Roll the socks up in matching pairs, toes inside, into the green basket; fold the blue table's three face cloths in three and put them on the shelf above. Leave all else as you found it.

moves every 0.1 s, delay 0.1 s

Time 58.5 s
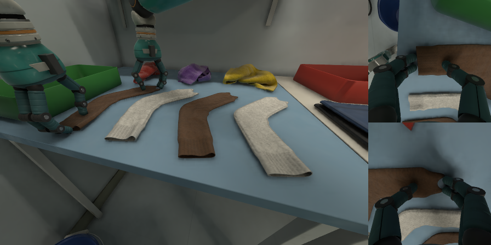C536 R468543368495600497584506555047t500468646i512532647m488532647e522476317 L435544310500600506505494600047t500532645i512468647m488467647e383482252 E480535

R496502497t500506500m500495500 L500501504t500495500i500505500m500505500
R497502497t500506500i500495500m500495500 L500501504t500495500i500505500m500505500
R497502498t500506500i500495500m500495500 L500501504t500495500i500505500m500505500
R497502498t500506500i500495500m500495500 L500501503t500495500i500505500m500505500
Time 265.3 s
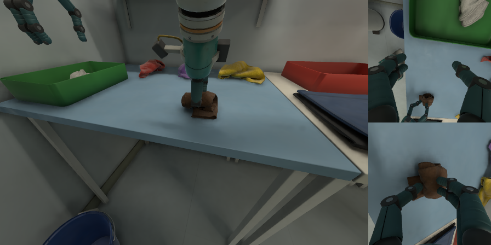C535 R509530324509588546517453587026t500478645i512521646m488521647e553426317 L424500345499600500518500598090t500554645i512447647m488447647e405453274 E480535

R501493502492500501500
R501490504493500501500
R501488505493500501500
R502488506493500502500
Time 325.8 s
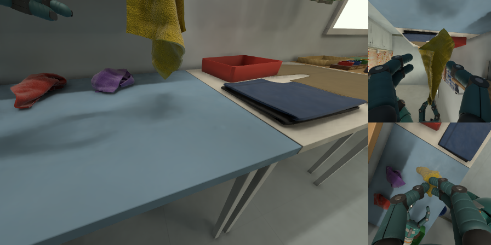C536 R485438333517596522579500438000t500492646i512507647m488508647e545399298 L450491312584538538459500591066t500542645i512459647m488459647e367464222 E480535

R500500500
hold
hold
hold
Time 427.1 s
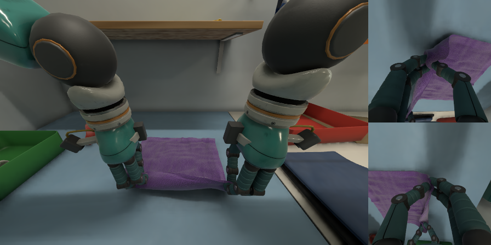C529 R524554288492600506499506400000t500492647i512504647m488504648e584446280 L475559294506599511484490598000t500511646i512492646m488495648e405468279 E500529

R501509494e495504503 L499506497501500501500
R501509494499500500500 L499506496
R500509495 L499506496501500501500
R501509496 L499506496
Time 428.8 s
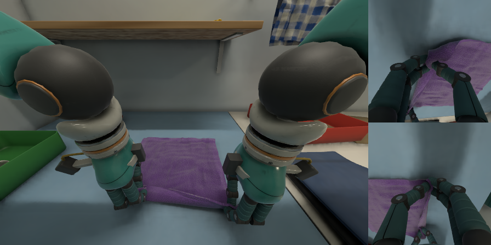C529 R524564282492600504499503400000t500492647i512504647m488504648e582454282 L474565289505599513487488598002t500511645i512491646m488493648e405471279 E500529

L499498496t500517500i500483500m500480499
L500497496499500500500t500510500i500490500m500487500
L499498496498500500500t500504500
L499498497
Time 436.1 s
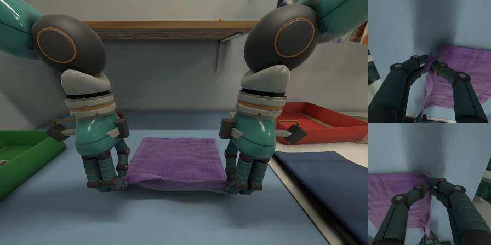C529 R524555289493599490499490401000t500492647i512504647m488504648e584448280 L466557291504599490499510599001t500511646i512493646m488493647e400464277 E500529

R501493512496500500500 L500493510495500500500
R500495511495500500500 L500495509495500500500
R500496511495500500500 L500496510496500500500
R500496512496500500500 L500496511496500500500
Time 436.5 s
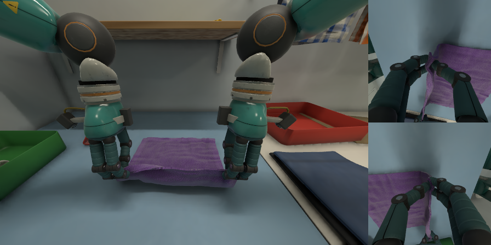C529 R524552294492598482499482402000t500492647i512504647m488504648e584451281 L466554296503598482499518598001t500511646i512493646m488493647e403464278 E500529

R500497513496500500500 L500497511495500500500
R500498512495500500500 L500498510495500500500
R500500512495500500500 L500499511495500500500
R500501513495500500500 L500500511495500500500
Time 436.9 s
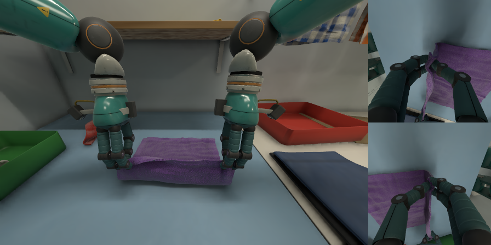C529 R524551299492597475499475403000t500492647i512504647m488505648e583454282 L466553300504597475499525597001t500511646i512493646m488493647e406465279 E500529

R501502513495500499500 L500502511496500500500
R500503512495500499500 L500503511496500500500
R500504512495500500500t500511495 L499503511495500500500
R500506511496500500500 L500504510495500500500
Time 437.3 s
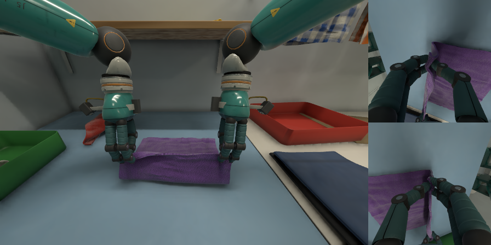C529 R524552305493594468500468405000t500492646i512504647m488505648e579459283 L466554305504595468499532595001t500511646i512493646m488493647e410469281 E500529

R501506512496501500500 L500505509496500500500
R500507511496500500500 L500505509496500500500
R500507511496500500500 L500506509496500500500
R500507510496500500500 L500506509496500500500
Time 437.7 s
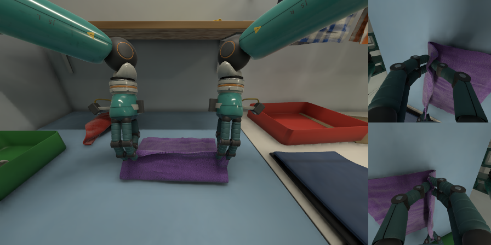C529 R525554309492592462499462408000t500492646i512504647m488505648e575465285 L466556309504592462499538592001t500511646i512493646m488493647e415473283 E500529

R500508510496500500500 L500506509496500500500
R500509510497500500500 L500507508497500500500
R500509509497500500500 L500508507497500500500
R500509508498500500500 L500508506
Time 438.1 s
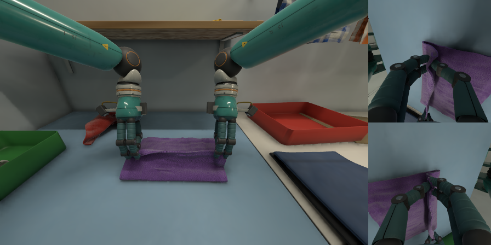C529 R525558314492590457499457410000t500492646i512504647m488505648e570472286 L466559312504590457499543590001t500511646i512492646m488493647e420477284 E500529

R500510507498500500500 L500509506498500500500
R500510507498500500500 L499509505498500500500
R500511506498500500500 L500509504498500500500
R500509505 L500507504
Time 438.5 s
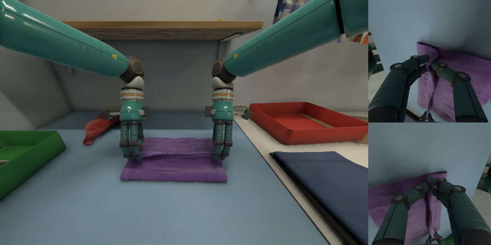C529 R525562317492588454500454411000t500492646i512504647m488505648e564479286 L466563315504589454499546589001t500511646i512492646m488493647e425481285 E500529

R500507503499500499500 L500506503499500500500
R500505502 L499504501
L500503500
hold
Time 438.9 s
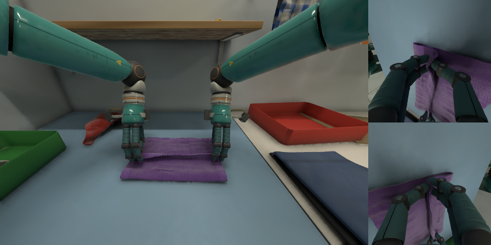C529 R525564318492588453499453412000t500492646i512504647m488505648e561481285 L466564315504588453499547588001t500511646i512492646m488493647e427483285 E500529

hold
hold
R500499499 L500499499
R500498499 L500497498
R500497498501500500500 L500496497
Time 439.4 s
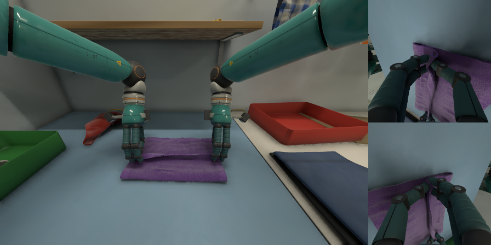C529 R525564317493588453499453412000t500492646i512504647m488505648e561481285 L466564315504588453499547588001t500511646i512492646m488493647e427483285 E500529

R500496497 L500495495501500500500
R500497496501500501500 L500496493
R500498496 L499498493
R500500496500500500500 L499501493
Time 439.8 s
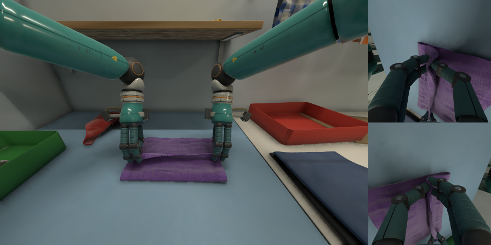C529 R525563316492589454500454411000t500492646i512504647m488505648e565478286 L466563312504589454499546589001t500511646i512492646m488493647e423480284 E500529

R500502497 L500502493
R500503497499500500500 L500504494499500500500
R500504497 L500504496
R500503498499500500500 L500503497499500500500
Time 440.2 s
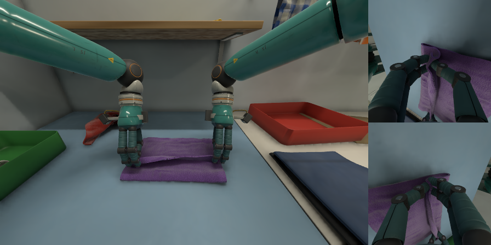C529 R525564314492588454500453411000t500492646i512504647m488505648e565479286 L466564310504588454499547589001t500511646i512492646m488493647e421481284 E500529

R500502499 L500502498
hold
hold
hold
R501498499 L500498499
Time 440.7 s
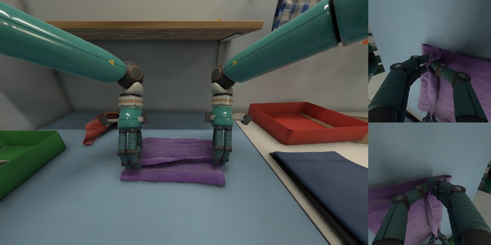C529 R525564314492588453499453412000t500492646i512504647m488505648e565479285 L466565309504588453499547588001t500511646i512492646m488493647e421481284 E500529

R501495498501500500500 L500496499501500500500
R501492496503500500500 L499493499503500500500
R501490494504500500500 L499491497504500500500
R502489494504500500500 L500490496504500500500
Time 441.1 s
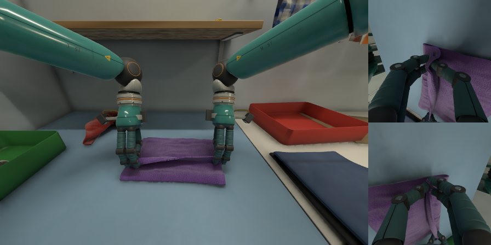C529 R525561312492590457499456410000t500492646i512504647m488505648e570474285 L466562308504590456500544590001t500511646i512492646m488493647e418478283 E500529

R502489493505500500500 L500490496505500500500
R501490493505500500500 L499491495505500501500
R500490492505500500500 L499492494505500501500
R500491491506500500500 L500493493505500500500
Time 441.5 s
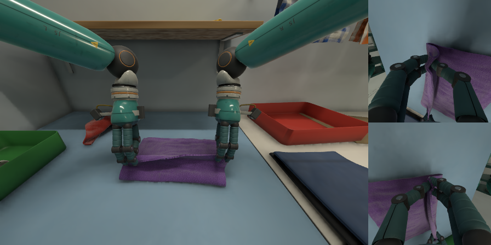C529 R525557309493593463499463407000t500492646i512504647m488505648e576467285 L466558306503593463499537593001t500511646i512492646m488493647e413473282 E500529

R501491490506500500500e511479497 L500494492506500500500
R501492490506500500500 L500495491506500500500e489486496
R500493489506500500500 L499495491506500500500
R500492489506500500500 L499495492507500500500
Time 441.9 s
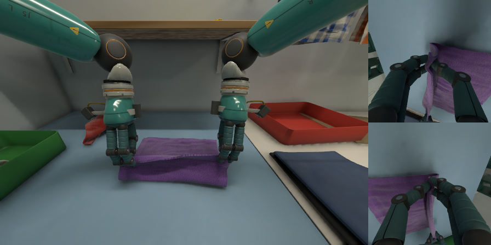C529 R525554305493596473499473404000t500492646i512504647m488505648e580458283 L466555303503596472499528596001t500511646i512493646m488493647e408467281 E500529

R501493490506500500500 L500496491507500500500
R500494490506500500500 L500496491506500500500
R500495492505500500500 L500497492504500500500
R500501498500500500500 L499502497500500500500
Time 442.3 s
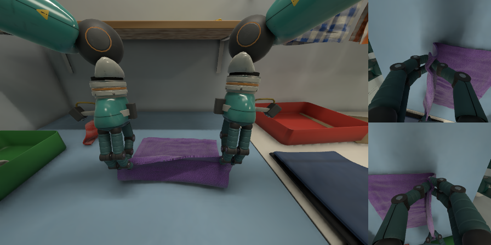C529 R525551301493598481499481402000t500492646i512504647m488505648e583452281 L466554299503598481499519598001t500511646i512493646m488493647e405464279 E500529

R501507505495500500500 L500507502495500500500
R501511508492500500500 L500510505493500500500
R500510509493500500500 L500508506493500500500
R500509508493500500500 L499507505493500500500
